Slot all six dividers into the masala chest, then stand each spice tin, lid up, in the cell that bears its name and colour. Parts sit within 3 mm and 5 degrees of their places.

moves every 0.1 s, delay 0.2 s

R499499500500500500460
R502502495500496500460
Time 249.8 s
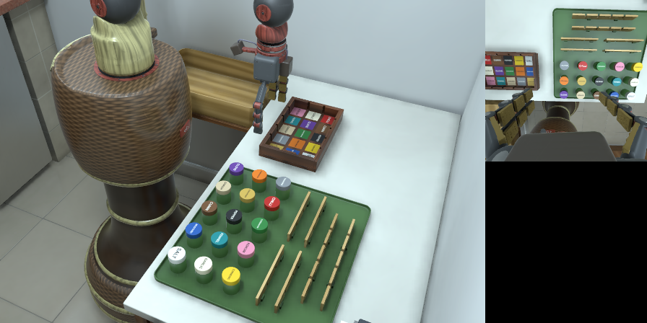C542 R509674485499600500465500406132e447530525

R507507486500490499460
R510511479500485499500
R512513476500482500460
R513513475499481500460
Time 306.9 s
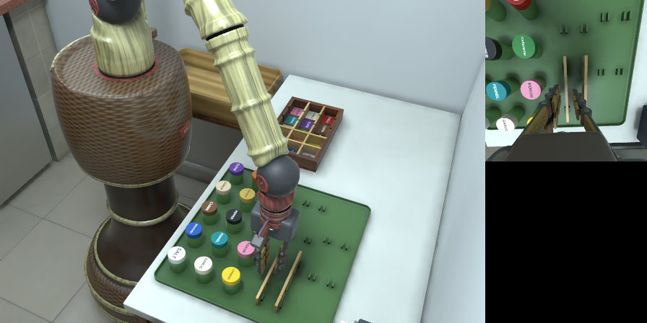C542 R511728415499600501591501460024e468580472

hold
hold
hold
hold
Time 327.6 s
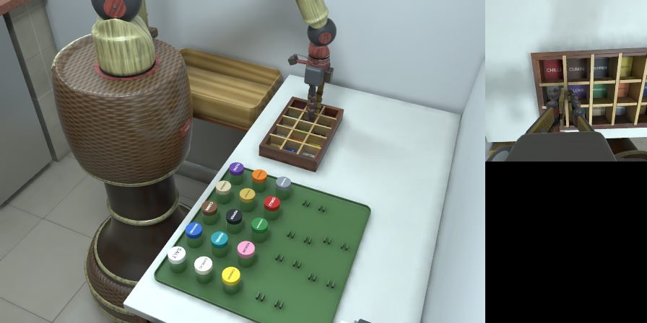C542 R549729567500600500459500409005e495569559

hold
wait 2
R499498500
hold
hold
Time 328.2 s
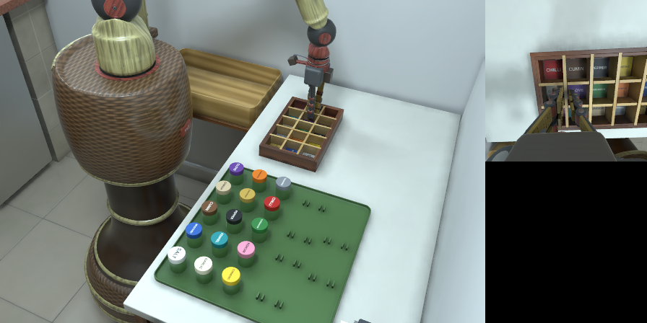C542 R549729567500600500459500409014e495569559

hold
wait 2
R499491499
R498482498500500499531
R495472494500499499500
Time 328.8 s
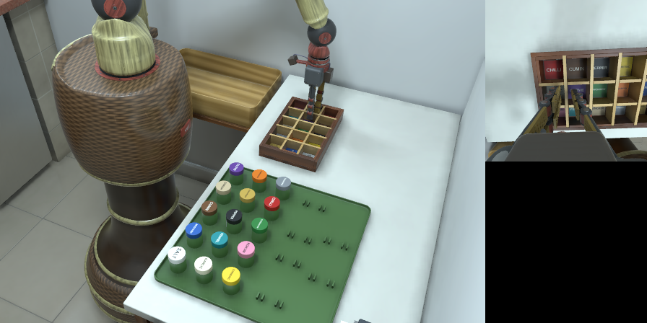C542 R549729567500600500459500409024e495569559

R490468487500497500500
R482476473500495500500
R473488460500493501500
R469497454500493501500
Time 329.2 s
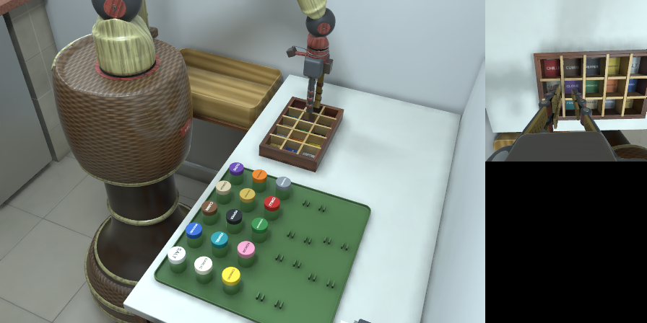C542 R548719564501600500461500408026e489561557

R470498454500493500500
R468499454499493500500
R468499454499493501500
R468499454499493501500
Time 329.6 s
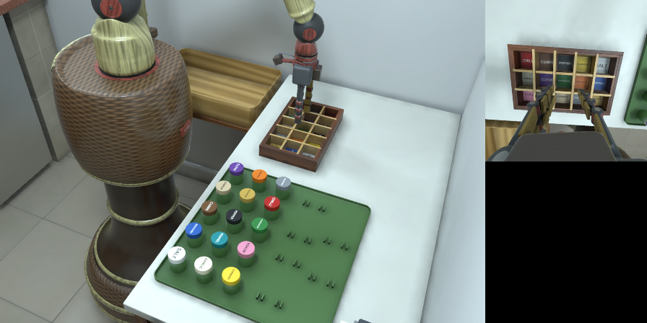C542 R536716546501600501471501404055e483555546

R469499454499492500500
R468499454499492500500
R469499454499493500500
R469499454499493501500
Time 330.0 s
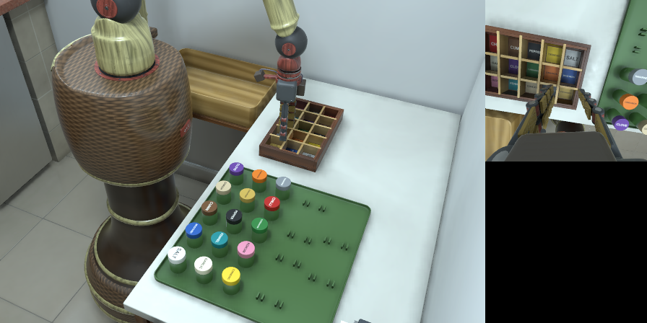C542 R523716526501600501482501402055e477552534

R468499454499493501500
R468499454499493500500
R468499454498493500500
R469498453498493501500
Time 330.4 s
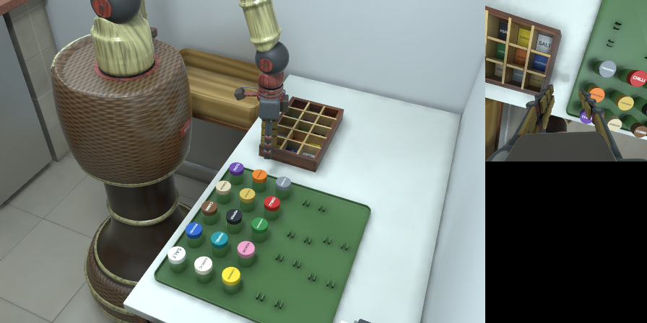C542 R510716506500600501492501400055e470551522

R469498453499493501500
R469499453499493501500
R469499454499493501500
R469499454498492501500
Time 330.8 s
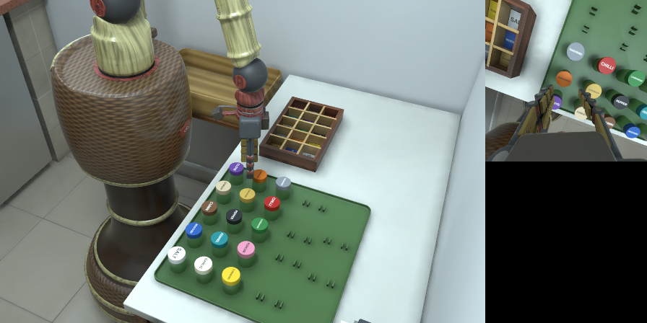C542 R497716486501600501503501400055e462550510

R469499454498492500500
R469499454499493500500
R469499454499493501500
R469499454499493501500
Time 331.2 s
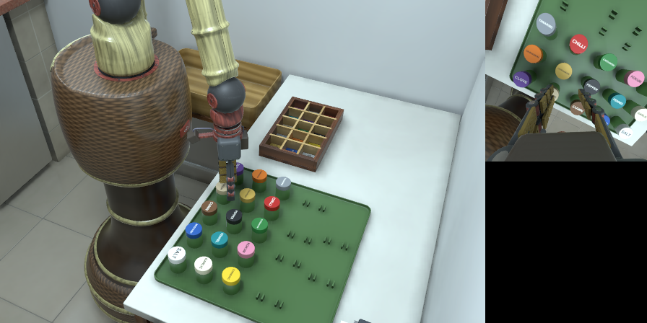C542 R484716466501600501515501401055e454552498

R469498454498493501500
R469498455498493501500
R469499455499493501500
R470500457499493501500
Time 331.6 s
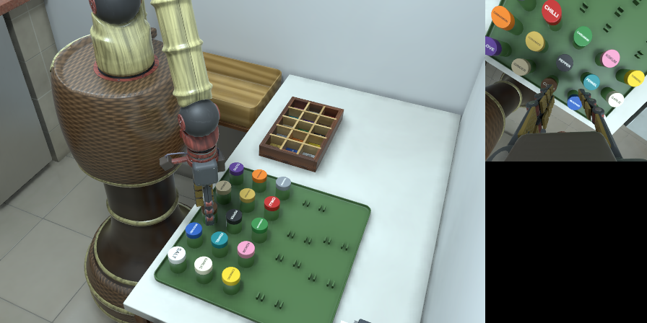C542 R471716446501600501525501403055e446554488

R473501460499494501500
R480504471
R488507482
R495505492
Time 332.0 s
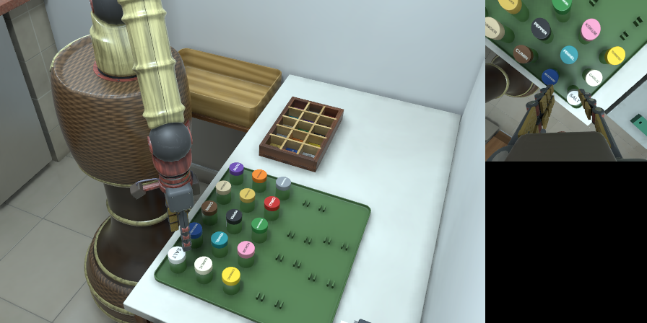C542 R459717427501600501535501406055e438558478

hold
Re503496493
R499498501499499500500
hold
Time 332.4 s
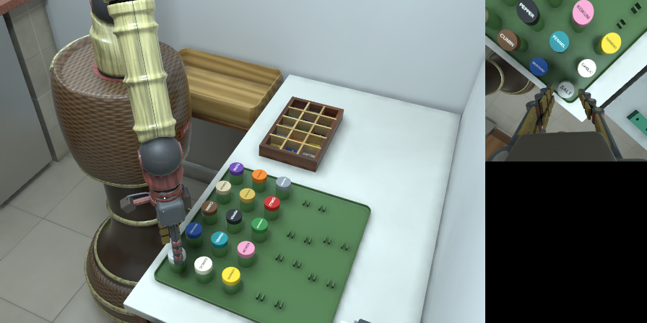C542 R456719422500600501535501406055e437561474

hold
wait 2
R500498502
R500498503
hold
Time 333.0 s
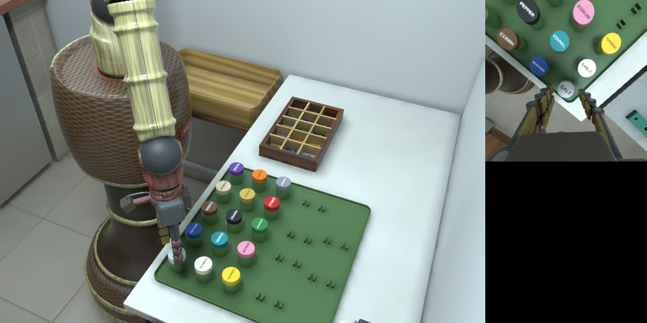C542 R456719422500600500536500407055e437560474

hold
hold
R495498491
R490498479
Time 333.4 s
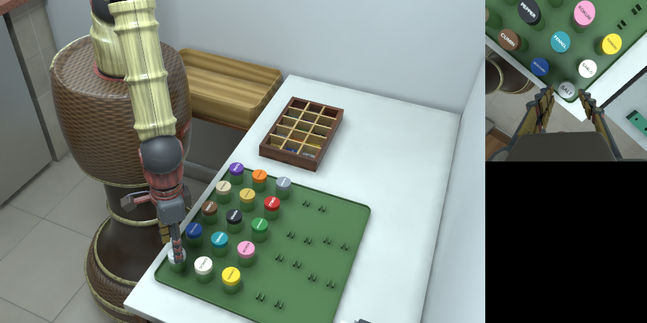C542 R456719422500600500536500407055e437560474

R486497468
R483497464
R486497470
R490498480
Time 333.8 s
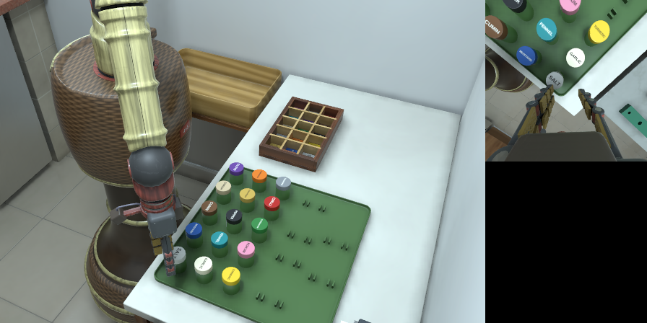C542 R452719411500600501536500407055e435563470

R495497490
hold
hold
hold
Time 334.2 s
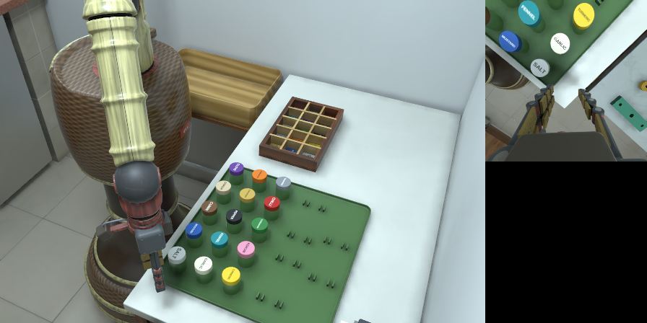C542 R448719403500600501536501407055e432566466

R502499492
R505499481
R509498470
R511498463
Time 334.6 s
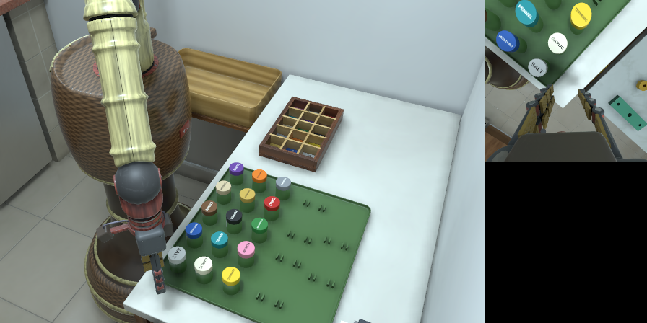C542 R449719401500600500536500407055e432567465

R511498461
R510498463
R507498472
R504498483
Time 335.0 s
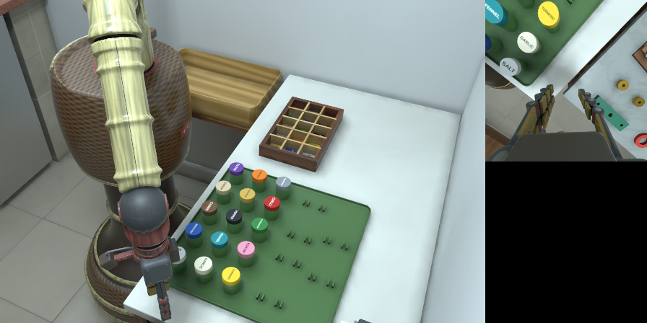C542 R454719385500600501536501407055e434575458

R502497493
R500497498
hold
hold
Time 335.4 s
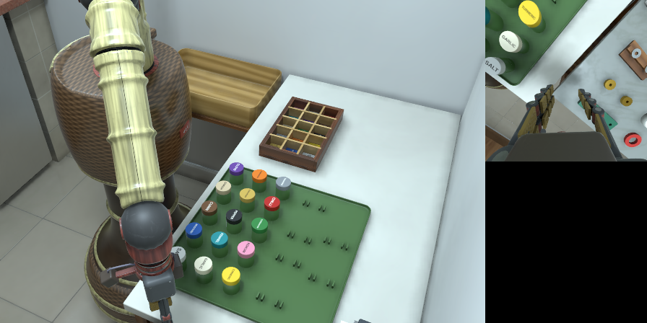C542 R456719377500600501536501407055e436580455

R500493504
R500488509
R500489521
R500494533
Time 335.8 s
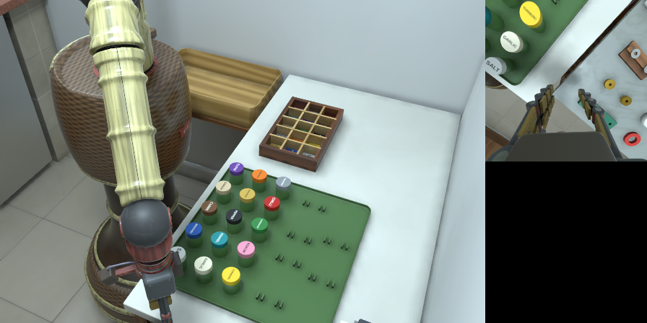C542 R456718378500600500536500407055e435580455

R501498544
R502498549
R501499552
R500499551
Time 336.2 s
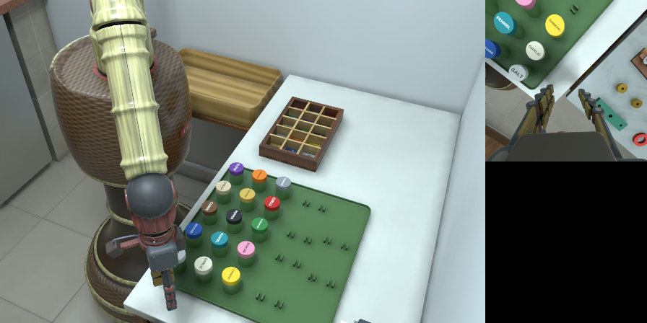C542 R456716393500600500536500407055e436571462

R501500550
R501502545
R500505532
R500506519
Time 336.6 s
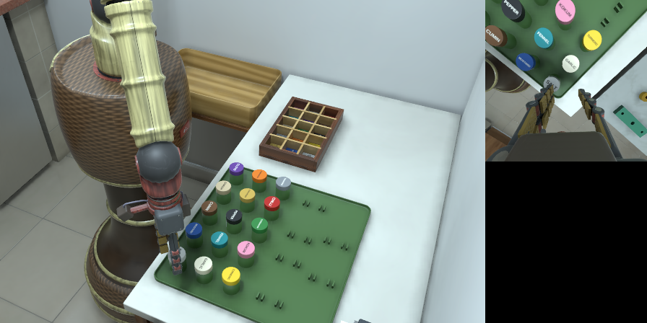C542 R457716415500600499536499407055e437562472

R500504509
hold
R499498501
hold
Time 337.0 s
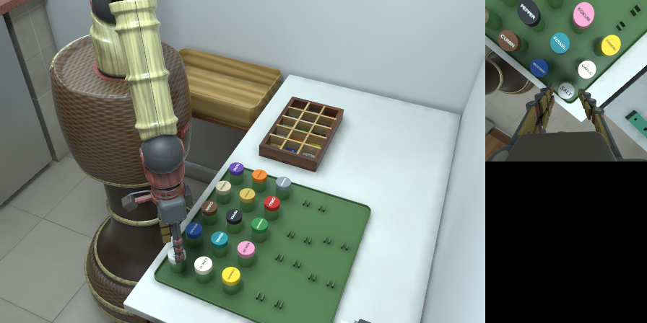C542 R457719422500600500536500407055e437560474

hold
R500498501
R500503501
R500511501
R500515502500500500482
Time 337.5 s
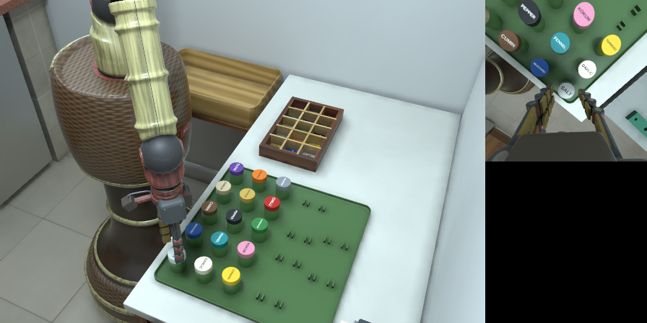C542 R457719422500600500536500407055e437560474

R500514502
R500508501
hold
hold
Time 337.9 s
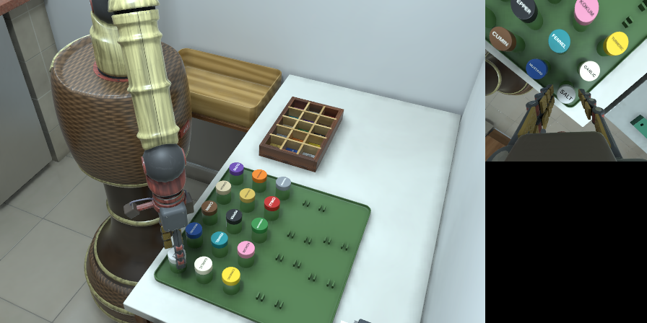C542 R457725422500600501536501407055e439565472

hold
hold
R499490501
R500480501500500500496
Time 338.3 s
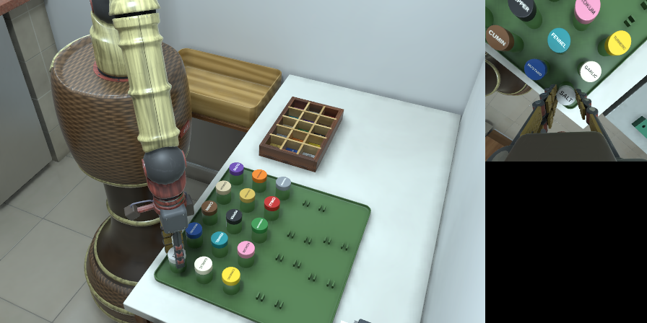C542 R457726422500600500536500407040e439565471

R501466502
R503458506
R514461517
R525472530
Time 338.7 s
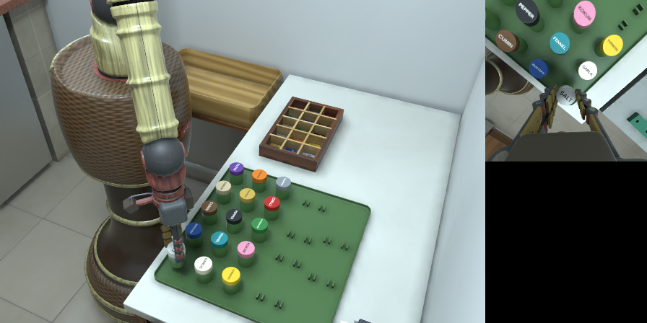C542 R457718422500600500536500407040e438560475

R534485539
R538494542
R538499543
R537499542
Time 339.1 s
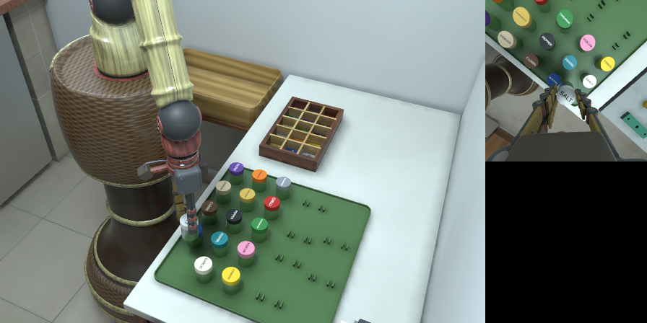C542 R467706433500600500536500407039e441550487

R537498543
R538499544
R538499543
R538499543
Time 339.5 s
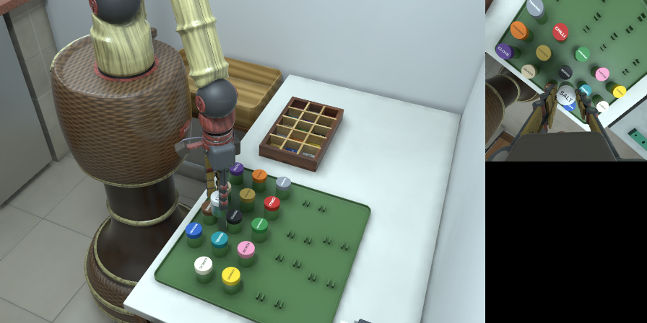C542 R483706451499600500536500407039e450548496

R538499543
R538499543
R538498543
R538498543
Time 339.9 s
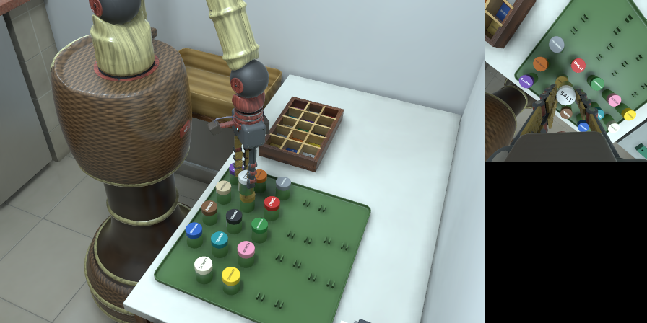C542 R499706470499600499536500407039e459547506

R538499543
R538499543
R538499543
R538499542
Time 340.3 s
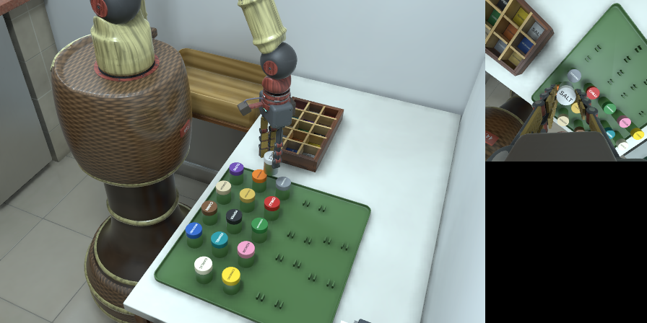C542 R515706488499600499536500407039e467548516

R537499542
R537501541
R532509536
R525516528
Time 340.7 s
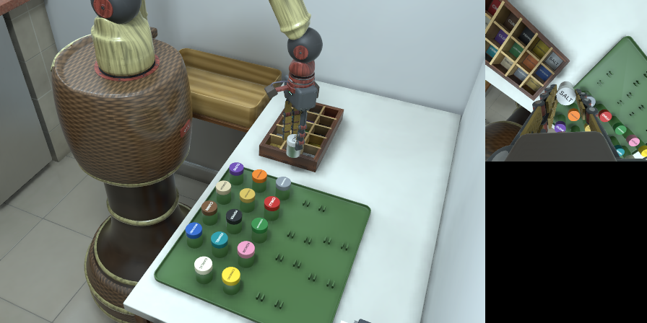C542 R532706507499600499536500407039e476550526

R514517516
R505513506
R499506500
hold
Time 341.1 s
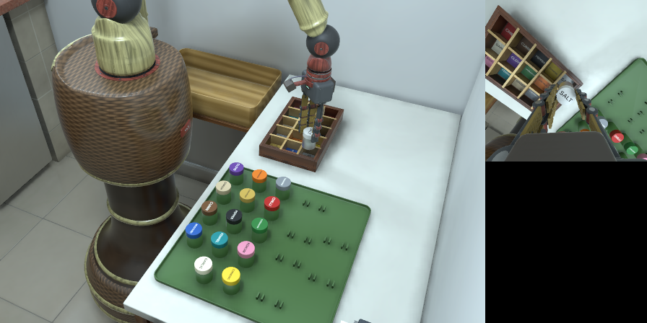C542 R543712519499600499536500407039e484556532

hold
R500499500
hold
hold
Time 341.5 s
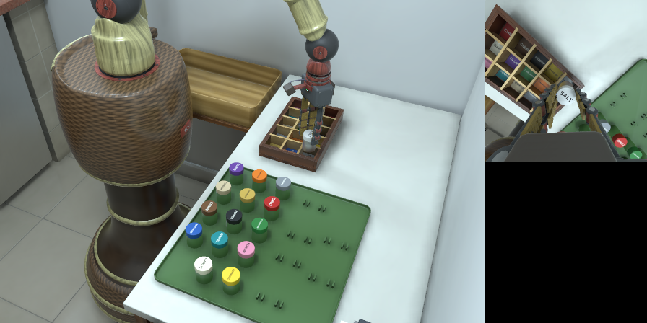C542 R542714520500600500536500407039e485557532

hold
hold
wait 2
R498498498
hold
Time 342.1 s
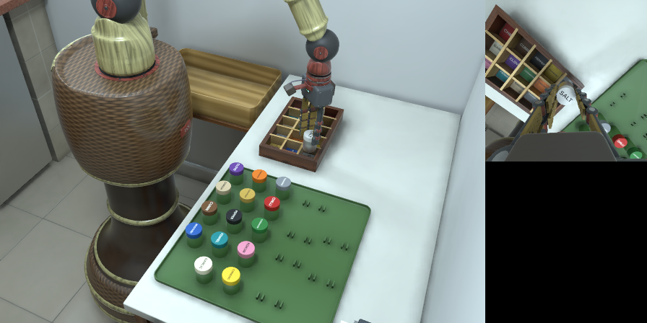C542 R543714520500600500536500407039e485557532

hold
hold
R499505500
R498511500
